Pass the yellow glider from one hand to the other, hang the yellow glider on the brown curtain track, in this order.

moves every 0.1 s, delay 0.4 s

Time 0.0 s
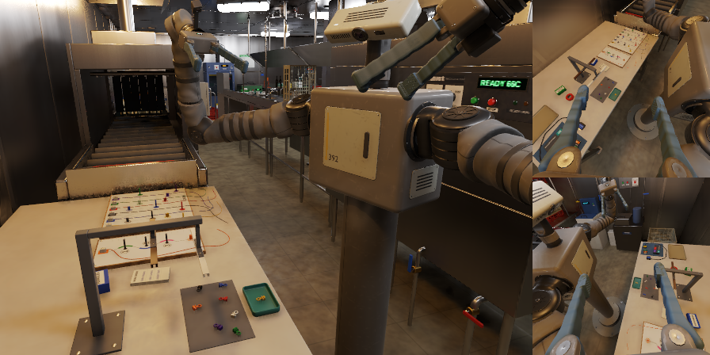C517 R473501487554544428421497439124e445552555 L545510396442564550573514567124e608544337

hold
R498504503502500500500
R496511507504500500496
R492521514508501500500
R488531520511501501495
R484540526515501501500
R481547531517501501496
R481549535519501499500e529489551
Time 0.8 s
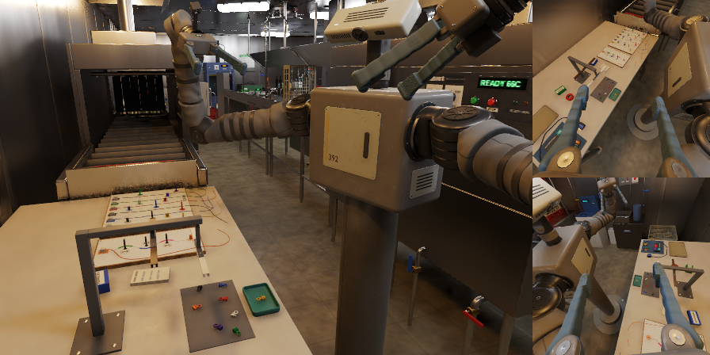C517 R473503489554547430421498439120e445552557 L545510396442564550573514567124e608544337

R483548538520501498493e531483550
R486545541521501496500e533476548
R488543544521501494491
R487542544519503492500e542453547
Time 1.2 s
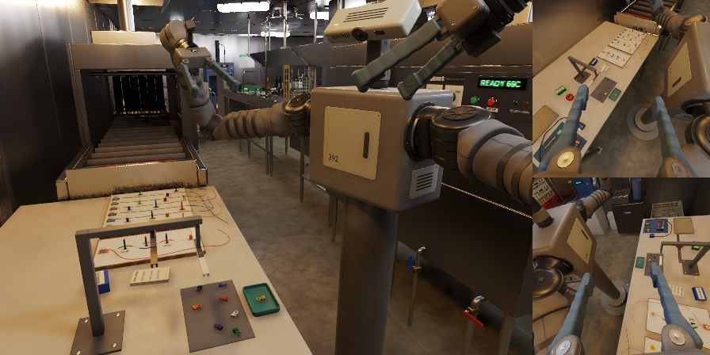C517 R466518498553559438420509440111e452552572 L545510396442563551573514567124e608544337

R483543541517506491490e546437542
R479544530512510491500
R474546517507514492492
R472547500501517494500
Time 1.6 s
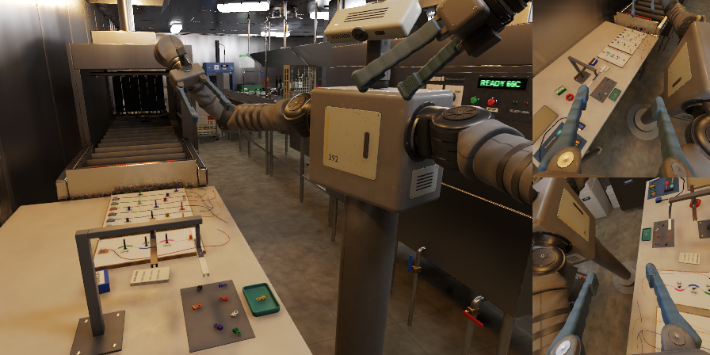C517 R461534513556568454421528446095e464545590 L545510396442563551573514567124e608544337

R473547485496518496493
R478544471492518497500
R484540462489518497494
R490536457487518497500
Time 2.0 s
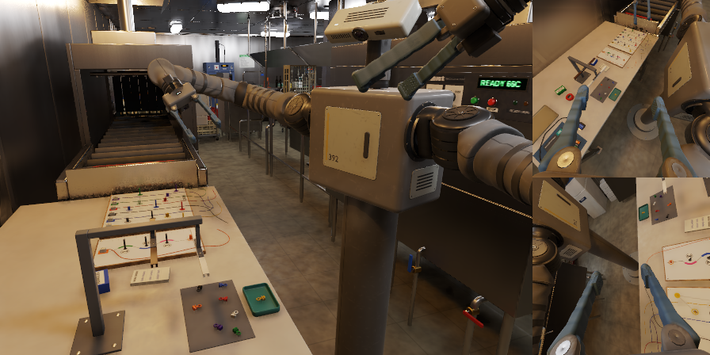C517 R453551522559567455419545461077e478525602 L545510396442564550573514567124e608544337

R496532455486518497494
R501529453486518497500
R504526453486518497494
R507524453487518497500
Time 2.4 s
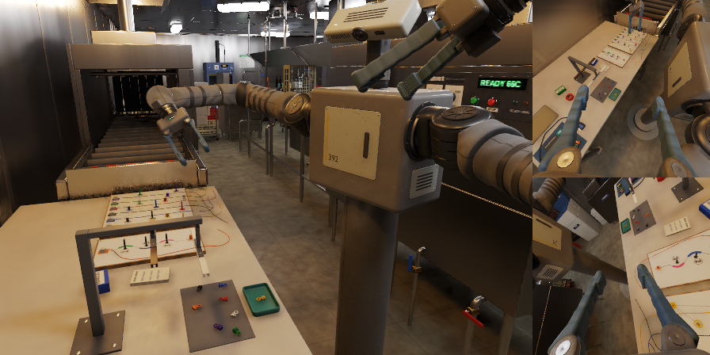C517 R446567512551559437415546474064e480525603 L545510396442564550573514567124e608544337

R508522455488519497495
R508521456490520498500
R507521458492521498495
R506521460495521499500
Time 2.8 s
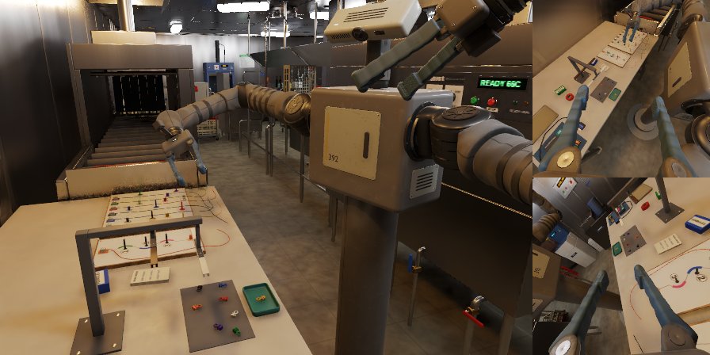C517 R446577496538545419413547485052e480526604 L545510396442564550573514567124e608544337

R504521462498521498495
R503522464501521498500
R503523466503521497495
R502518472504518498500
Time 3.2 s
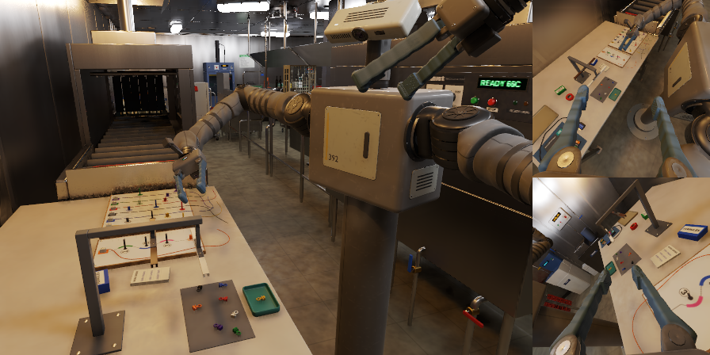C517 R449586481518534408413549501042e480528604 L545510396442564550573514567124e608544337

R501512480504513498500
R502509487504508498500
R502509490504506498500
R502509491505505498500
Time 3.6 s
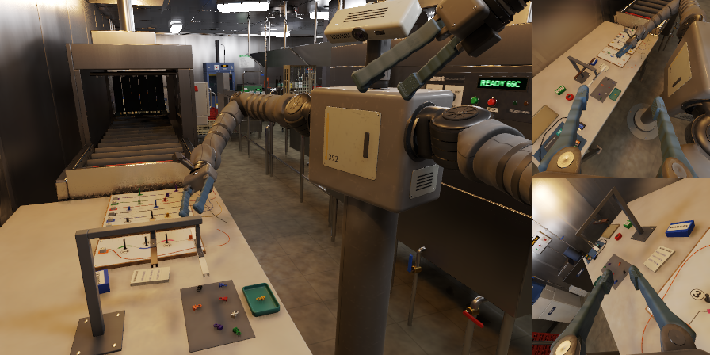C517 R449595469495535406417551524032e477535602 L545510396442564550573514567124e608544337

R502508491504505498500e495516494
R501510489505506498495
R503516482508510496500
R506520475512513494490
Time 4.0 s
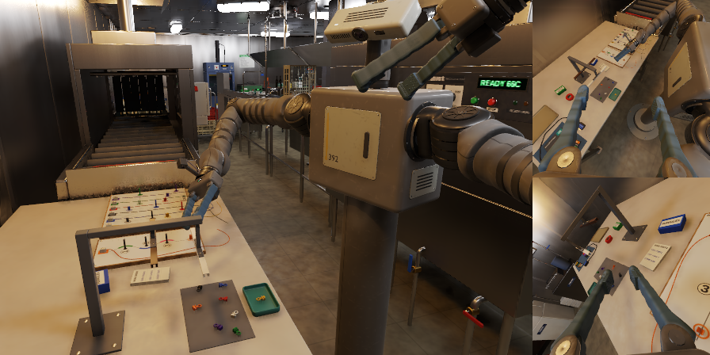C517 R450598464485540409422552535032e474540599 L545510396442564550573514567124e608544337

R510521471514514493500
R515519470516513493497
R518516469517512494500
R522510466518510495500
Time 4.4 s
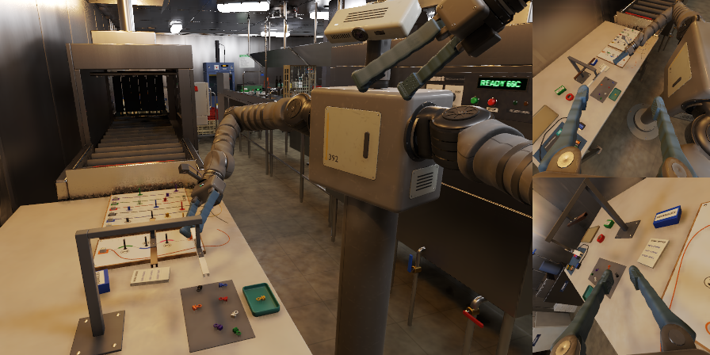C517 R451603459479547415428551546029e471548596 L545510396442564550573514567124e608544337

R527504462518509497500
R532497458518508500500
R536491456516507503500
R539487457514505505500
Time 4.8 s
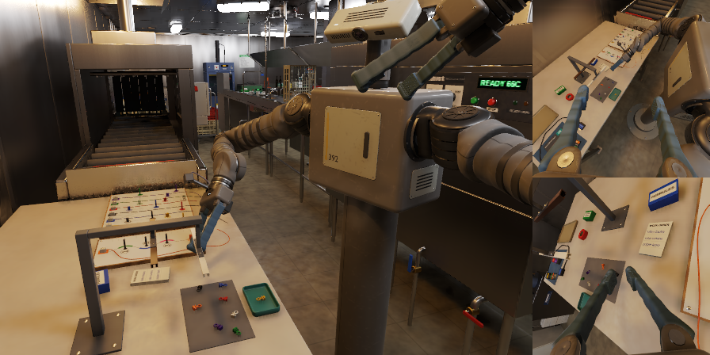C517 R456610448471565429441546566019e463569580 L545510396442564550573514566124e608544337

R541485459511504507500
R543485461509504509500
R546488464507504512500e501461396
R549494470506504514500e501430396
